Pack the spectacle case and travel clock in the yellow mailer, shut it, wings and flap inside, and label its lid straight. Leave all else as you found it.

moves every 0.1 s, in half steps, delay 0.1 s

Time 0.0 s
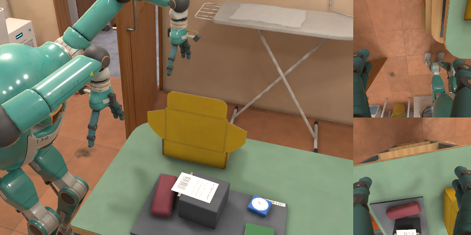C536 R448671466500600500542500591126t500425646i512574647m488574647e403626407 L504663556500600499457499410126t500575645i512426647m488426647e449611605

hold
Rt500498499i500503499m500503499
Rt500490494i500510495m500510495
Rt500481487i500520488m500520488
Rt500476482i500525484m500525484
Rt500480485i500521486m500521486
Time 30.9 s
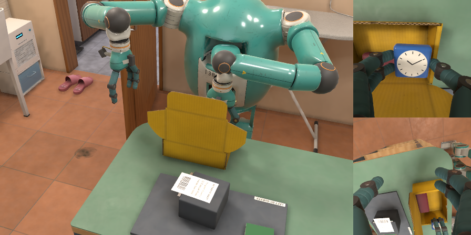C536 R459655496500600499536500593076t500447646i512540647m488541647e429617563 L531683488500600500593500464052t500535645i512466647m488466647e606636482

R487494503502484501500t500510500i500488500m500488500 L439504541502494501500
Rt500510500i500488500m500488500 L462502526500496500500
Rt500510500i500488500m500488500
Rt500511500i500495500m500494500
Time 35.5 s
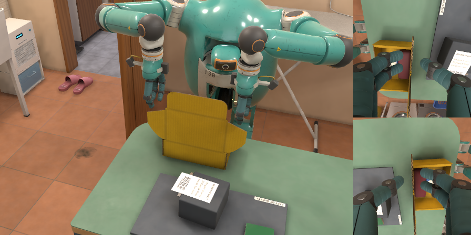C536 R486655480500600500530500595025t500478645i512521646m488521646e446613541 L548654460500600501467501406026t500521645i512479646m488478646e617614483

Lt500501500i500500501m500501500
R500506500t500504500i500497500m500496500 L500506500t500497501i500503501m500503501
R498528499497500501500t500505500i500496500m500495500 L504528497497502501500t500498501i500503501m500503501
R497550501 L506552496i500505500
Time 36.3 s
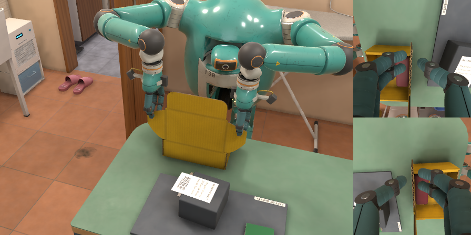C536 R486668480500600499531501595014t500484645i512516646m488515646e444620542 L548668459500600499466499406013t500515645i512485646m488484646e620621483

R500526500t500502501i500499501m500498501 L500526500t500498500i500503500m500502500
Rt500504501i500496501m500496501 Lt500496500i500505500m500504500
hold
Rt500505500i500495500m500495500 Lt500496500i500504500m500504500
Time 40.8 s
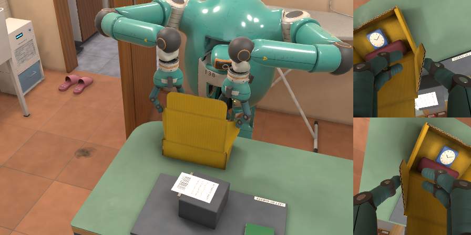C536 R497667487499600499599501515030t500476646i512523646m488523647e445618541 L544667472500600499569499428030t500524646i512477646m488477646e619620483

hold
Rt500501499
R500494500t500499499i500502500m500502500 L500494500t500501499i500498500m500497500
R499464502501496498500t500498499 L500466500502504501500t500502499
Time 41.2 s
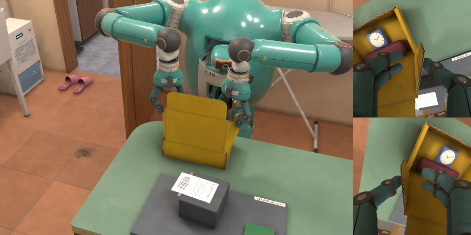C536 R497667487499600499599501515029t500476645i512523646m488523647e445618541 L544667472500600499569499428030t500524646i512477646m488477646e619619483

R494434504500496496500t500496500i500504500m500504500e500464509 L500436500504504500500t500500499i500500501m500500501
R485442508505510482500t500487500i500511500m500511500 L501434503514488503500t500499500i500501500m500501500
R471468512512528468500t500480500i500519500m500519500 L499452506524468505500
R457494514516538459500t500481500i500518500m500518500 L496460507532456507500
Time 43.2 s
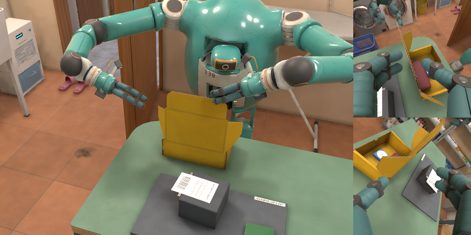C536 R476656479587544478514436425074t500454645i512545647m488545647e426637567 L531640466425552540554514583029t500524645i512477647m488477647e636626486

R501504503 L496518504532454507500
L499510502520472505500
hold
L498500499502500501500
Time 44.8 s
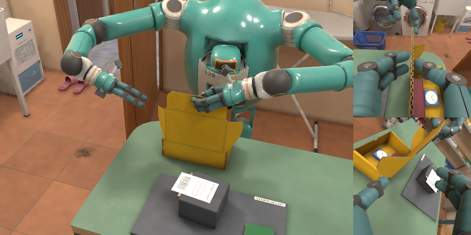C536 R476656479587544478514436425074t500454645i512545647m488545647e426637567 L517648471415544530534501594008t500512645i512488646m488488646e635631485

Lt500498501i500503501m500503501
Lt500496500i500504500m500504500
Lt500496500i500505500m500505500
Lt500496500i500505500m500505500
Lt500501500i500501500m500505500
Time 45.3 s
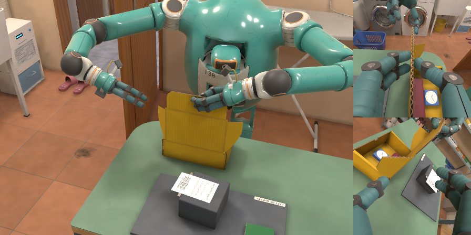C536 R476657479587544478514436425074t500454645i512545647m488545647e426637567 L517648471415544530534501594001t500509645i512491647m488491647e635631485

Lt500493496i500506497m500506497
Lt500484491i500512494m500511494
L499500502496500500500t500477487i500516492m500516491
L504502506476500508500
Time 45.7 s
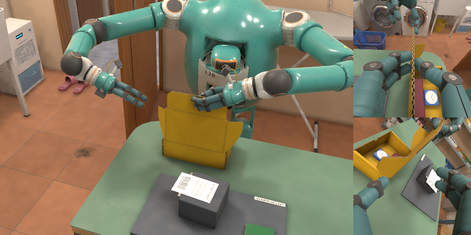C536 R476657479587544478514436425074t500454645i512545647m488545647e426637567 L517648471415544530534502594000t500508644i512493646m488493646e635631485

L506502514457500514500
L508504520446500518500i500516492
L509506522445500520500m500514493
L511510523446500518500i500519491
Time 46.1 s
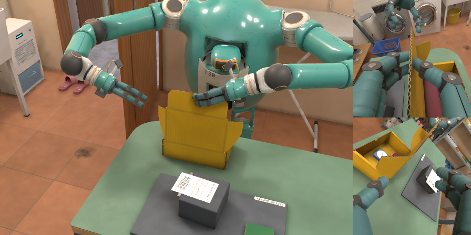C536 R476657479587544478514436425074t500454645i512545647m488545647e426637567 L518648475409540514531539586000t500507644i512491647m488495646e643632488

L512514526445500517500
L512520529445500517500e536486518
L512522529447500516500t500481489i500522489m500512494e530480515
L512524526453502512500e522500513
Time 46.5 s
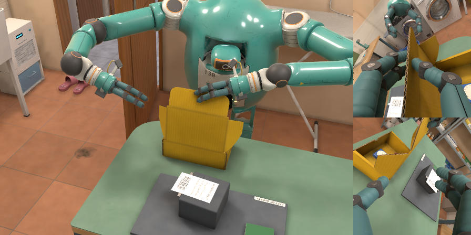C536 R476657480587544478514436425074t500454645i512545647m488545647e426637567 L520650481404529500522574564000t500507644i512489647m488495646e651629492

L509526522462502510500e519542512
L507526517467502508500e516574513
L507530517464500509500e513596518
L507532517453500512500e512608529
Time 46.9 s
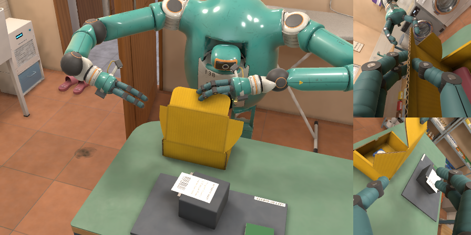C536 R476657479587544478514436424074t500454645i512545647m488545647e426637567 L522654486402519494515590541000t500506644i512490647m488494646e655642495

L507534517447500516500e511608537
L504536511446500518500
L503536504446500518500
L501534498445500517500t500482490m500514493
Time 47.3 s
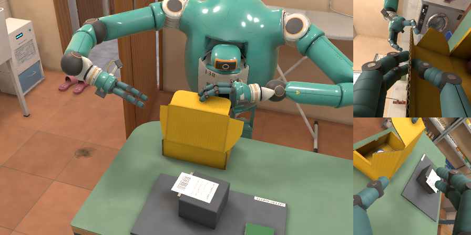C536 R476657479587544478514436425074t500454645i512545647m488545647e426637567 L523659489400501490501600503000t500506644i512491646m488494646e656663503

L498532495445500517500
L497532492446500518500
L497532492446500518500
L496532489445498520500
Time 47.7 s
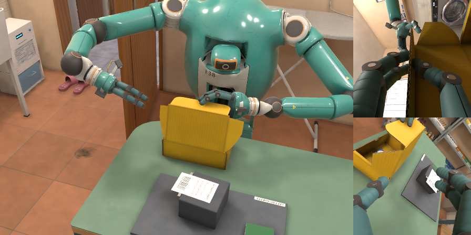C536 R476657479587544478514436425074t500454645i512545647m488545647e426637567 L523663488402483493486592463000t500507644i512491646m488494646e654675509

L496524489457498514500t500490496i500511496m500507497
L497514492479500505500t500499500i500501500m500501500
Lt500501500i500498500m500499500
L499506497t500503500i500497500m500497500
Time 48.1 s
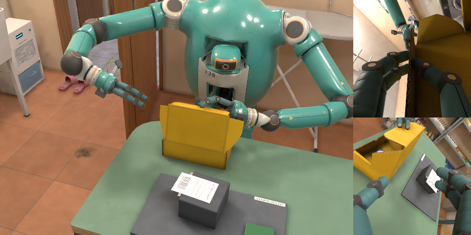C536 R476656479587544478514436425074t500454645i512545647m488545647e426637567 L523666487403475497480582446000t500508645i512489647m488492647e652679510

Lt500504499i500497499m500497499
Lt500505500i500497499m500495499
L497504496500498500500t500505501m500495500
Lt500504501m500495500
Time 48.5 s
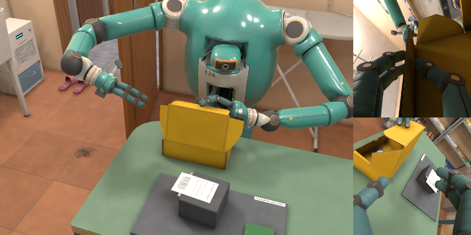C536 R476657479587544478514436425074t500454645i512545647m488545647e426637567 L523666488403475497480582446010t500512644i512483647m488487646e652680511

L499498497513498496500t500510501i500494499m500490500
L499490497533498488500t500512500i500490498m500489500
L499482497547500483500t500511500i500490498
L500482500552500481500
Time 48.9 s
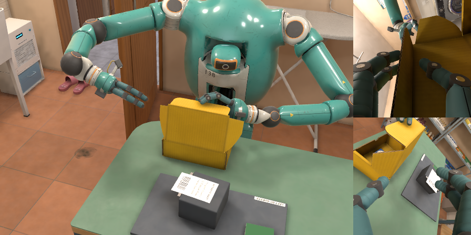C536 R476657479587544478514436425074t500454645i512545647m488545647e426637567 L523664487402483492487592464032t500523645i512473646m488477646e654675508

L500482500555498480500
L501480498554498482500
L503478495552500481500i500502500
L503478490552500481500i500503500
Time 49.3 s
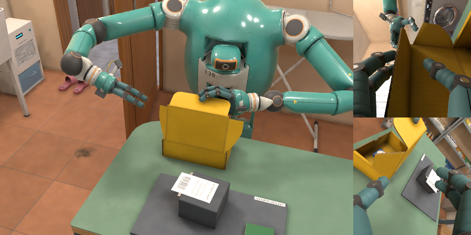C536 R476657479587544478514436425074t500454645i512545647m488545647e426637567 L523661487401502489501600503037t500526645i512470645m488475646e656663502

L502476487554498482500i500504500
L504474488553498484500i500504501
L506476487543500486500i500504501
L507484490530500490500i500502501
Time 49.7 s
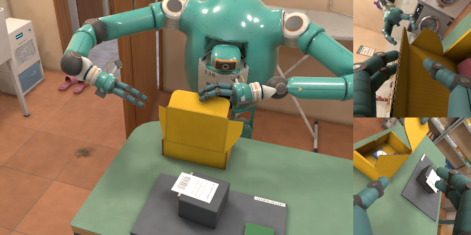C536 R476657479587544478514436425074t500454645i512545647m488545647e426637567 L523656485402518493514591539035t500526645i512473646m488475646e656642496

L508488493519500494500i500502500
L506490496516500495500
L508488493516500495500e499442497
L508490493516500495500
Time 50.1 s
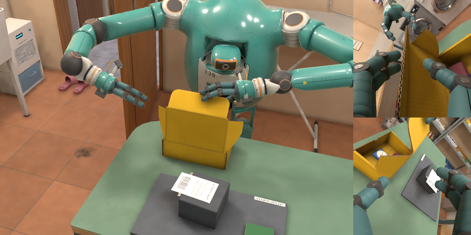C536 R476657479587544478514436425074t500454645i512545647m488545647e426637567 L525654483403524496519584551034t500526645i512475646m488475646e656629495

L507490495515498496500
L503492499510500498500e501484503
Le502494501
L500500500
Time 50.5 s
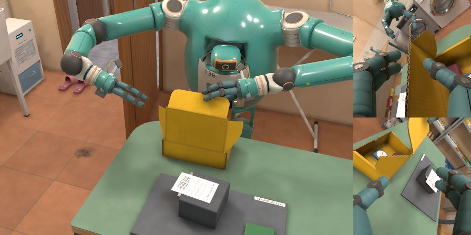C536 R476656479587544478514436425074t500454645i512545647m488545647e426637567 L526653483404526498521580556034t500526645i512475646m488475646e656624495

hold
hold
L525488499504500497500t500503500i500497500m500497500
L553480497509500496500t500505500i500495500m500495500
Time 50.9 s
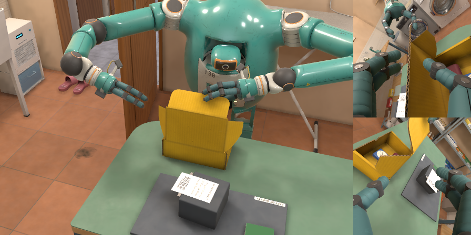C536 R476657479587544478514436425074t500454645i512545647m488545647e426637567 L528652482404527498521579557035t500527645i512475646m488474646e658626496

L569482492505506494500t500513500i500487500m500487500
L574490481499514493500i500488500
L576504460491526491500
L573514438484534492500
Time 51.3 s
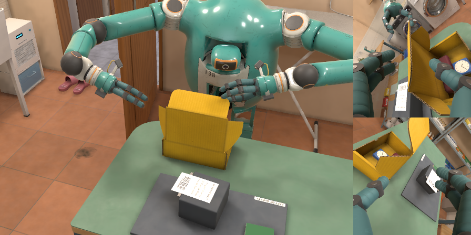C536 R476656479587544478514436425074t500454645i512545647m488545647e426637567 L544650478406533507531578555058t500538645i512463646m488463646e668636504

L561512423479540492500e472538479
L548510417478542491500e447520458
L535514430479538489500
L526522448482532491500
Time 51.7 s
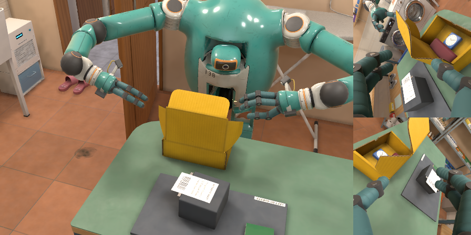C536 R476657479587544478514436424074t500454645i512545647m488545647e426637567 L555654462413541528548582531061t500539645i512461646m488462646e660642498

L514514471489518495500
hold
hold
hold
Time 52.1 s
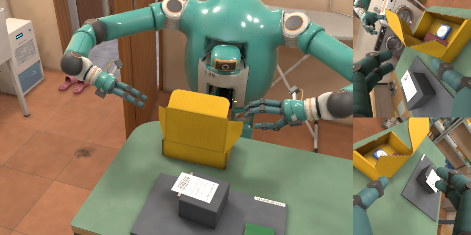C536 R476656479587544478514436425074t500454645i512545647m488545647e426637567 L557656459416544533552582523061t500539645i512461646m488462646e655642495

R523512503485494504500t500504500i500496500m500496500e499502506 L479514507501500498500
R548522506469486509500t500505500i500495500m500495500 L460526513504498497500
R558526509463484511500t500505500 L451530518504498497500
R556526508466484510500t500501500i500499500m500499500 L453528517504498497500
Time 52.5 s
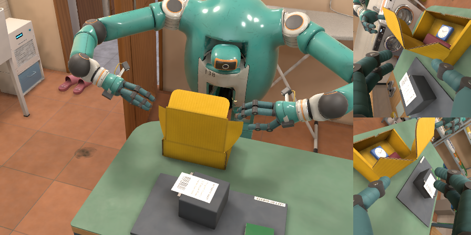C536 R484660480587544477522424439066t500458645i512541647m488541647e425639568 L550660461417545533553581525061t500539645i512461646m488462646e652645494

R545516509477490506500t500506500i500495500m500495500 L465516521
R532506512t500502500i500498500m500498500 L482506522
R524500514t500506500i500495500m500495500 L487502525
R525500513t500499500i500499500m500500499 L487502525
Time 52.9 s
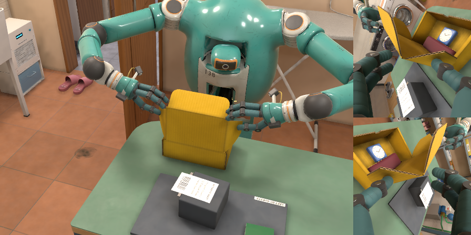C536 R492662483587544476527419448060t500461646i512539647m488538647e425642570 L545662466417545533553581525061t500540645i512461646m488462646e652646494

R525502508i500501500m500501500 L484502523
R527502505i500501500m500501500 L481502520
R529500501e501496494 L478500518
R529500501498500499500t500499500e501496494 L478502518499500502500t500500501e497496496
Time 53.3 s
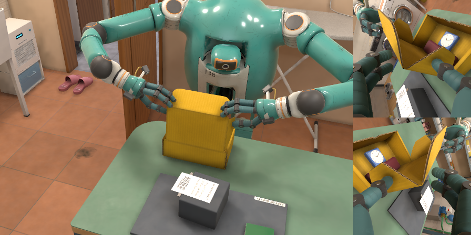C536 R498663484586544476527419448061t500460645i512538647m488539647e425641570 L541662470417545533554581525062t500540645i512461646m488462646e651647494

R521506513487500504500 L490506524487500504500
R515512528473500509500 L504510531473500509500
R512516538466500510500 L512516538468500511500
R512518538465500512500 L512518538465500512500
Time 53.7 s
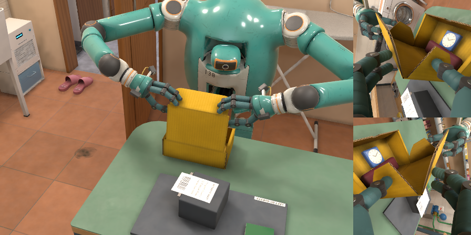C536 R501665489584544469531413462062t500460645i512539647m488539647e423642576 L541664476414545526549586512061t500540646i512461646m488462646e657647497

R512520533465500512500 L510520534465500512500
R512522530466500510500 L509524531467502512500
R510526530466498510500e492506543 L509526531467502512500
R510528530465498512500e493506541 L510528530466500510500
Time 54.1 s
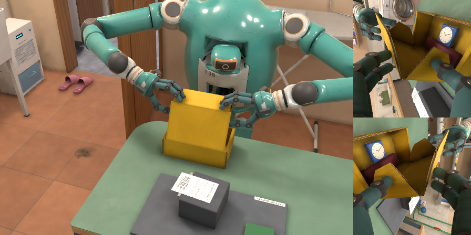C536 R503669496581541458539409485062t500460645i512540647m488538647e420643586 L543669483410542515540591489062t500540646i512461646m488462646e665649504

R506528528467500512500t500501500 L512528526466500510500
R502530528468500511500 L515530523468502511500
R494528526470500510500 L521528517470502510500t500500499i500501500
R488528523473500509500i500497499 L522528513473500509500
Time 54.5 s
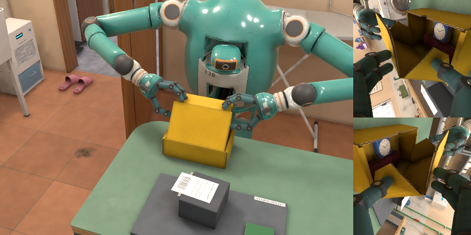C536 R504675501578536448546411507062t500460645i512541647m488538647e419646596 L547675488407537505533588467062t500540646i512460646m488462646e672652512

R491518513484500505500 L514518507484500505500
R496508504i500496499 Li500502500
Ri500496500
Ri500496500
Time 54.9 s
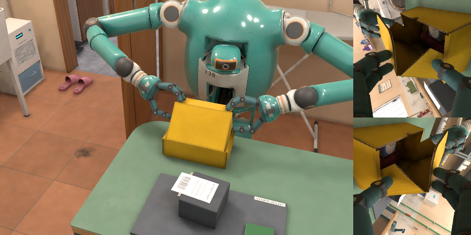C536 R502677503577534446548413513062t500460645i512540646m488539647e420649599 L549677488406535502531587461062t500540645i512460647m488461646e674654515

Ri500495500 L500500500
hold
Rt500495500i500499500m500504500 L503498499
R500502496500498500500t500487500i500510500m500514500 L522484500
R501502494500494500500t500486500i500513500m500517499 L545470500t500496500i500504500m500504500e532468530
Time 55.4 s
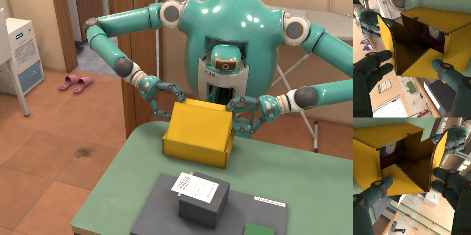C536 R502677503577534446548413513065t500459645i512541646m488541647e420649599 L550676488406535502531587461061t500540645i512461647m488461646e675653516

R501500494500494500500i500514500m500511500 L555460501508496497500t500495500
R502500492500494500500i500510500m500504500 L550458503517490493500t500497500m500503500
R502500492501494498500 L523464507527480487500t500494500i500505500m500505500
R501500494m500499500 L496474512538472483500t500500501i500501500m500501500
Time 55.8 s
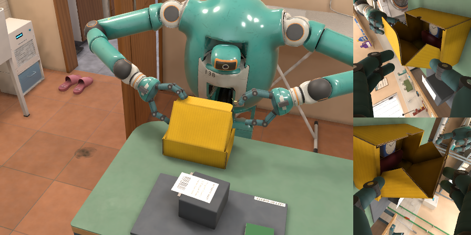C536 R503677502579534450547413515092t500446645i512557646m488554647e421652597 L560668489408538500537588470055t500536645i512464647m488464646e682638521

R501500494500496500500i500499500 L482478513538470481500
R501500494500496500500i500498500 L479480514537472480500t500502500
R501500494500496500500i500496500 L477482515536472482500
R500502496500496500500i500495500 L471484517537470480500
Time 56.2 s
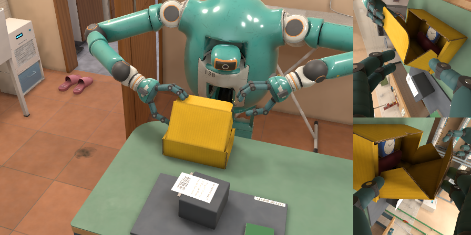C536 R503677500581533452546413517092t500446645i512558646m488553647e421654595 L557664492415552494552585503053t500536646i512466647m488466646e678625516

R501502494500496500500i500495500 L467484517539466477500
R501502494502494501500i500494501 L463484515540462473500
R502502492502494501500i500494501 L460486513540460473500
R499504493i500493501 L453490512537456471500e400492418
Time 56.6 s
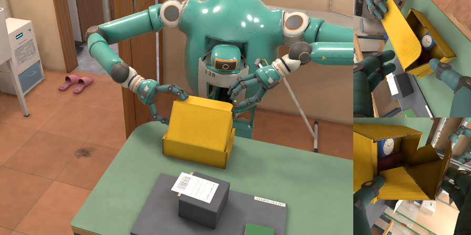C536 R503677500583534456545413518091t500446645i512556646m488553647e422656592 L550661496428569492561568539053t500536645i512465647m488466646e665626501

R499508497i500496501 L447494512535452471500
R500512500500500500500t500502500i500496500m500497500 L433498509530450472500
R500514500t500505501i500494501m500494501 L419504509525448472500
R500516500t500505501i500493501m500493501 L419506509521446477500
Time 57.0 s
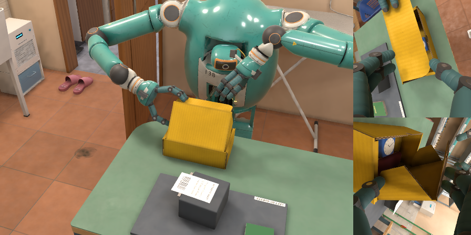C536 R503678499583534456545413519089t500449645i512556646m488554646e422657592 L537661498449585488553542573053t500536645i512465647m488466646e635623486

R500518500 L428504509516446481500
Rt500499500i500495501m500493501 L454502506509460487500
L483500503
Ri500496500
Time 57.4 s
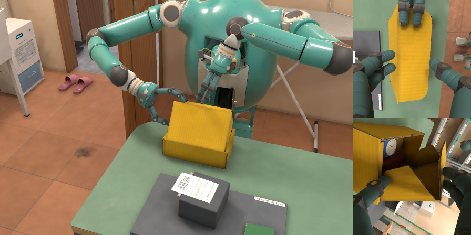C536 R503679499583533456545413520083t500455646i512554647m488556647e422657592 L525662500465592483531529591053t500536645i512465647m488466646e615619483

L503500499501500503500
hold
Rt500494500i500497500m500494500
Rt500493500i500498500 L498506495485502504500
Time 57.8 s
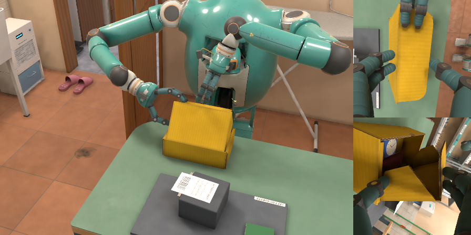C536 R503679499583533456545413520083t500455646i512554647m488556647e422658592 L525662500465592483530529591053t500536645i512465647m488466646e616619482

Rt500492500i500499500m500495500 L498514490466502510500
L497520492458502512500
Rt500491500m500496501 L498520495462502512500e494504499
L499520497473502509500
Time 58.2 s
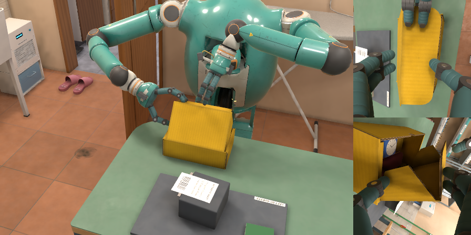C536 R503679499583533456545413520084t500455646i512555646m488557646e422657592 L525665498458583463529551581053t500536645i512465647m488466646e615620482

L500518500484500505500
Ri500500501 L500520500492500503500
L500522500
R502510501i500501500 L500522496t500501501
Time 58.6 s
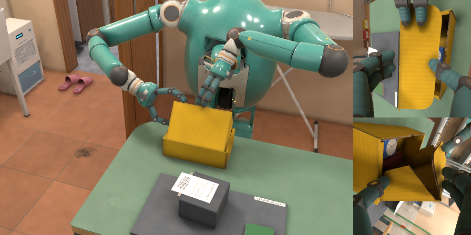C536 R503679499583534456545413519082t500455646i512554647m488556647e422657592 L525668498454576455527561575052t500535645i512465647m488466646e614623482

L499520493505500498500
Rt500492500i500498500m500496500 L499520493508500497500t500502501
Ri500499500 L499520493511500496500
Rt500491500m500497500 L498516495
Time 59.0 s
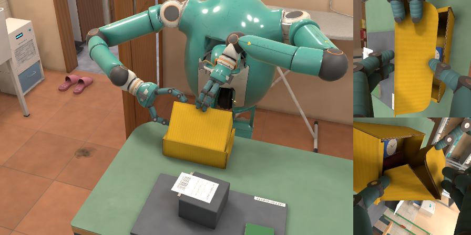C536 R503679499583534456546413520082t500456646i512554647m488555647e422657592 L525672497455579458528557577053t500535646i512465647m488465646e615626482

hold
Lt500502500m500501501
Ri500501500
Rt500490500 Lt500502500
L499504493505500498500m500502500
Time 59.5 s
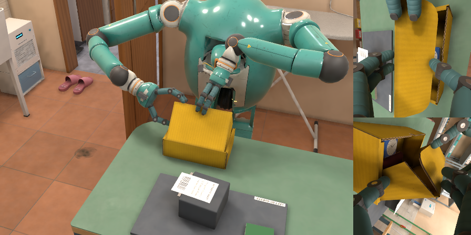C536 R503679499583534456546413520081t500455646i512554647m488555646e422657592 L524674497456580459528556578055t500536646i512465647m488464647e615626482

Rm500498500 L498508486511498496500
L497512483512498495500
L497514483513498496500
L496516485514500494500
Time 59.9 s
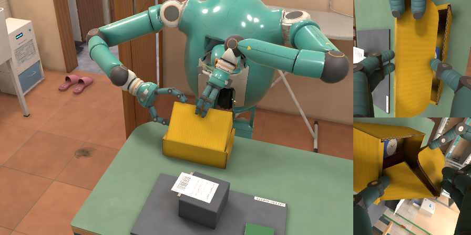C536 R503679499583534456546413520082t500455646i512554647m488555646e422657592 L524675495458584464529549582055t500537645i512465647m488465647e617627482

L497518487514500494500t500500501m500502499
L497518487516500495500t500499500
Rt500491499i500499499 L497518487515500496500e504504500
Rt500489499 L497518487513500496500t500500499m500501500
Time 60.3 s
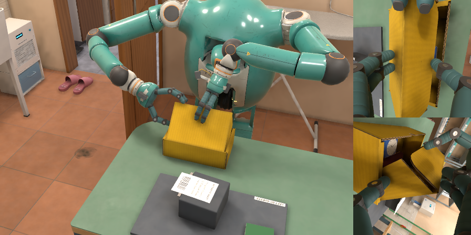C536 R503679499583534456546413519081t500456646i512554647m488553646e422657592 L523678493462589474531538587056t500538646i512465647m488465646e617628482

Rt500487499i500499500 L498520490511500496500t500496500i500503500m500503500
Rt500485499 L498516495508500497500t500493499i500505499m500505499
Rt500483499
Rt500482498 Lt500494499m500506500
